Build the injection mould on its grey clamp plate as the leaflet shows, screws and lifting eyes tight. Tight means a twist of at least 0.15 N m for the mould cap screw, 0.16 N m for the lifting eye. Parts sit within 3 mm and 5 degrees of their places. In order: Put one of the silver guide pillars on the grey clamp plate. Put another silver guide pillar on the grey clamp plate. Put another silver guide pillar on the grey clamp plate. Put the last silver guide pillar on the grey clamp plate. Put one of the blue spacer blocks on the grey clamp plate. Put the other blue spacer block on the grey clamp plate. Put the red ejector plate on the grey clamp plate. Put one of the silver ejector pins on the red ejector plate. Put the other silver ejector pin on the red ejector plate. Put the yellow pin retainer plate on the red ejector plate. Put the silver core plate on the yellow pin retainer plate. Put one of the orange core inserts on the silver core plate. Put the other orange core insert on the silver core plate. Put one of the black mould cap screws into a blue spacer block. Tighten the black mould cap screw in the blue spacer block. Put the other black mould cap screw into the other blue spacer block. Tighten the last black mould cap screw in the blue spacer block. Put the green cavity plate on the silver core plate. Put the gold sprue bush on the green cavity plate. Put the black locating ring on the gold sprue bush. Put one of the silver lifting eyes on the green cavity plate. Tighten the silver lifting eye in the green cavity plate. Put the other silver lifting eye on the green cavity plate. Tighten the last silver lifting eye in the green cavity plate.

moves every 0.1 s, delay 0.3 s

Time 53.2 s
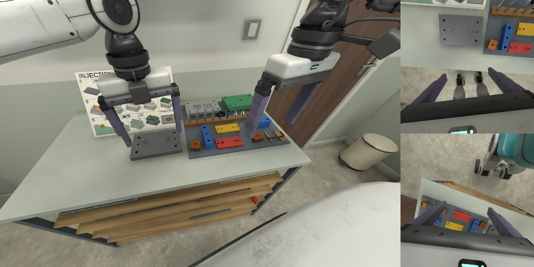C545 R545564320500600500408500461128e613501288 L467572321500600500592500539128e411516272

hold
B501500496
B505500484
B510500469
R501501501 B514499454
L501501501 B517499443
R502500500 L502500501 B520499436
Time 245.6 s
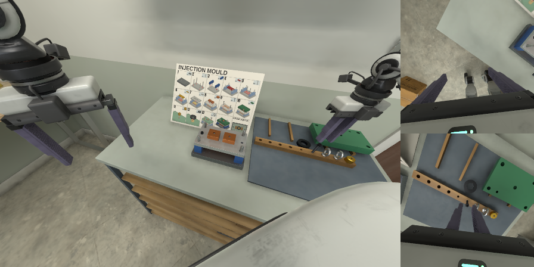C545 R618598340500600500600500498028e632540267 L436571307500600500592500539128e386518253

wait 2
R500508500
R500515500
R500516500
R500513500
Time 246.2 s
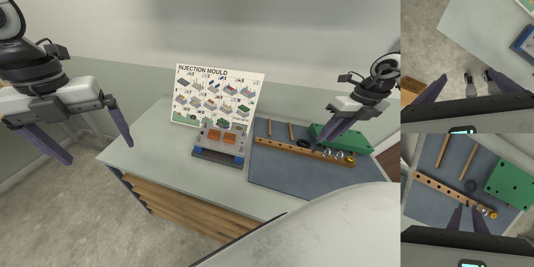C545 R618598341500600500600500498028e632540267 L436571307500600500592500539128e386518253

R500508500
hold
hold
R500500500500500500472
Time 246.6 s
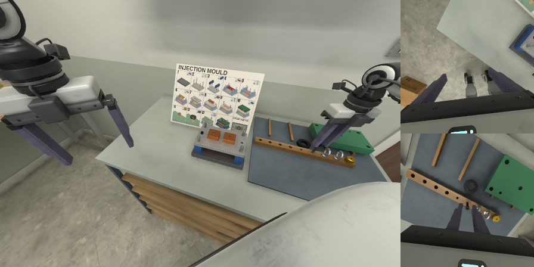C545 R618605340500600500600500498028e632539267 L436571307500600500592500539128e386518253

hold
hold
hold
hold
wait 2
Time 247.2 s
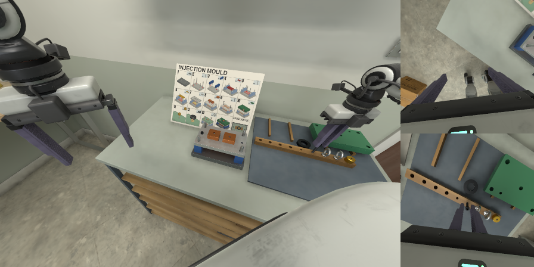C545 R618605341500600500600500498012e632539267 L436571307500600500592500539128e386518253

hold
R500494500
R500487500
R499479500
R497474500500498500500
R489476500499492500500
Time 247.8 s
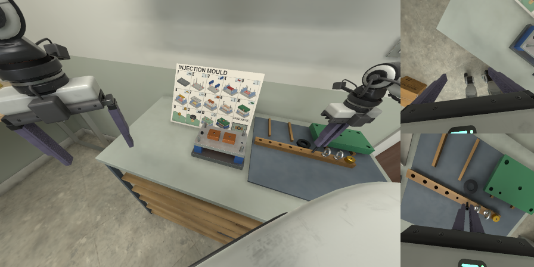C545 R618604340500600500600500498012e632539267 L436571307500600500592500539128e386518252

R479481500499485500500
R465486501500477500500
R453488501500469500500
R448489501500465500500
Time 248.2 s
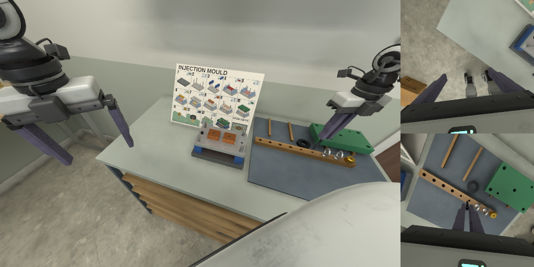C545 R614593341500600500600500507012e632539268 L436571307500600500592500539128e386518253

R447490501499465501500
R447490501499465501500
R447489501500464500500
R447489501500464501500e482496534
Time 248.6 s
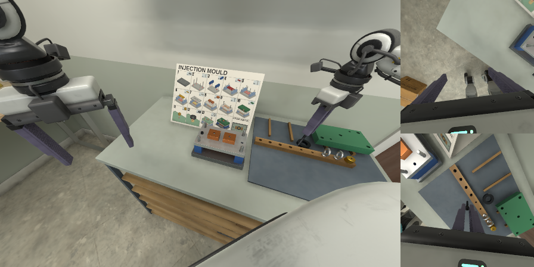C545 R594588341501600500586499552012e630539276 L436571307500600500592500539128e386518253

R447489501499465501500e479493534
R447489501500465501500e475491535
R447490501500465500500
R451490502500467500500
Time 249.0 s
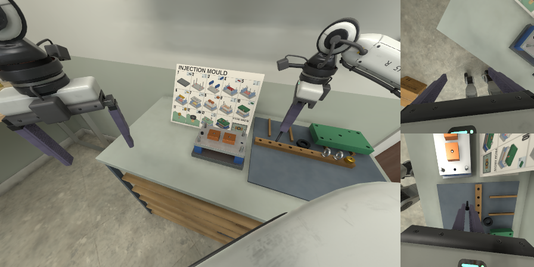C545 R570584342500600500546500589012e623539291 L436572307500600500592500539128e386518253

R457491501500471501500
R469494500500479501500
R481496501500487501500
R491498501
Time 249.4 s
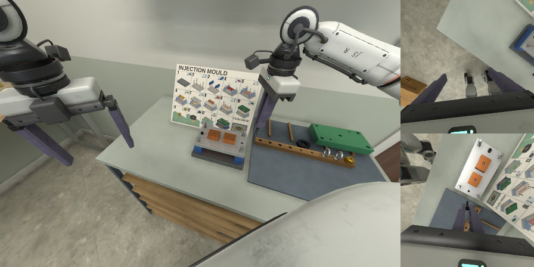C545 R548579342501600500495500600012e611535306 L436572307500600500592500539128e386518252

hold
R501500500500500500500
hold
hold
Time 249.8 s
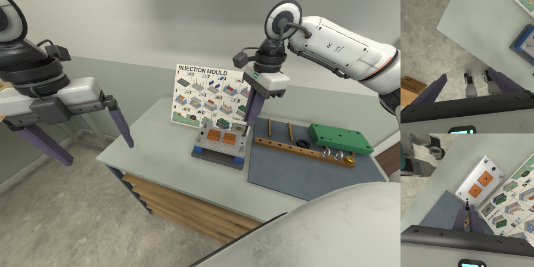C545 R540577343500600500478500598012e605534312 L436572307500600500592500539128e386518253

R500500500
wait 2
R500506500
R500513500
R500518500
R500519500
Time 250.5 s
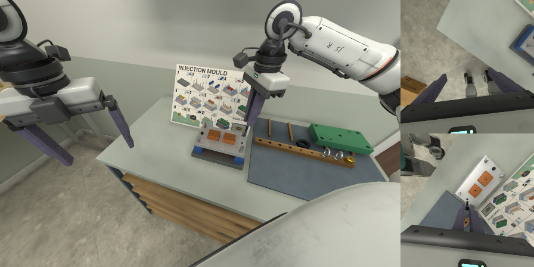C545 R541577343500600500478500598012e605534312 L436572307500600500592500539128e386518253

R500515500
R500511500500500501500
R500511499
R500513500
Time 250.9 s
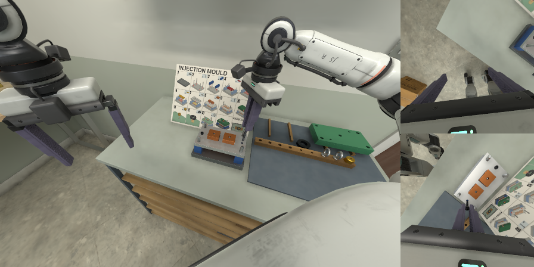C545 R541583343500600500478500598012e606536312 L436572307500600500592500539128e386518252

R500516500
R500519500
R500519500
R500519500e501502500
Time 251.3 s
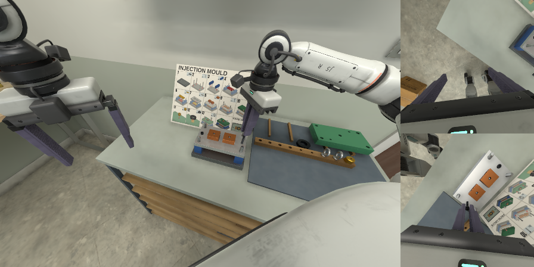C545 R541590343499600500478500598012e607538311 L436572307500600500592500539128e386518253

R500516500e501501500
R500512500e501501499
R500509500
R500506500
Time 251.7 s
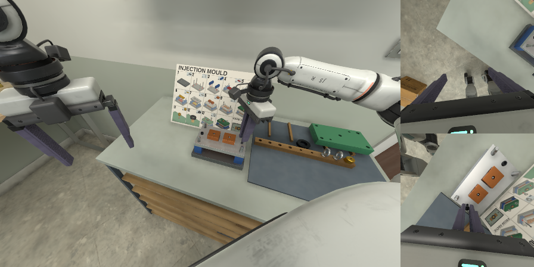C545 R541599343500600499478501598012e608540310 L436572307500600500592500539128e386518253

R500503500
hold
hold
hold
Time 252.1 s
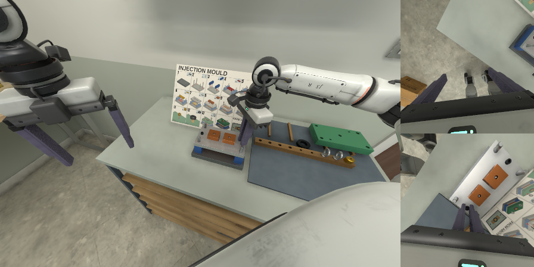C545 R541603343499600500478500598012e608540310 L436572307500600500592500539128e386518253

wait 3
R500502500500522500500
R500502500500544499500
R500502500499551499500
R500502500499551500500
R500502500500552500500
